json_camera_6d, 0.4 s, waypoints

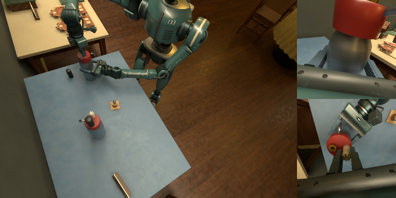R -365 -257 814, -15 46 88, 63 73 -27, 19. L -404 -218 936, -96 -26 6, 25 -84 48, 79. Base. Camera 1768, 15 -45 -88
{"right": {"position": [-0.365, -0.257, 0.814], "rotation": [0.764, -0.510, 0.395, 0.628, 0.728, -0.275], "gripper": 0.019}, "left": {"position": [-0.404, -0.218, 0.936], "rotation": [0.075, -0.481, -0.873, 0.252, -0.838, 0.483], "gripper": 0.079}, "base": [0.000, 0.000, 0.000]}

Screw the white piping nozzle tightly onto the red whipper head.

{"right": {"position": [-0.365, -0.257, 0.814], "rotation": [0.963, 0.267, 0.026, -0.222, 0.848, -0.481], "gripper": 0.013}, "left": {"position": [-0.403, -0.219, 0.937], "rotation": [0.075, -0.485, -0.871, 0.253, -0.836, 0.487], "gripper": 0.068}, "base": [0.000, 0.000, 0.000]}
